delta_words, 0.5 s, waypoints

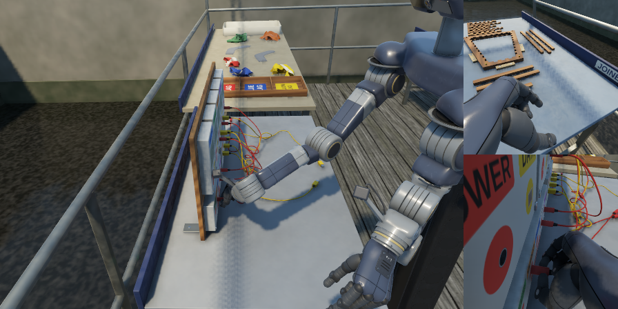R -63 743 890, -52 84 14, 20 -3 98, 0, tips 13 37 105, 18 58 108, 7 45 63, -10 43 56, -22 42 51. L 171 566 392, -61 79 10, 21 3 98, 30, tips 15 -17 126, 14 -80 128, 6 -44 74, -10 -40 66, -21 -39 59. Base. Camera 809, -2 53 85, 100 3 0

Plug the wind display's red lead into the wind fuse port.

R left 7 up 4 near 3 ccw 1 tipleft 1t509525481i506473479m500500500r500500500l500500500 L left 1 down 1 near 1 open 41t501529497i501475496m500500499r500500499l499500499 B500500500
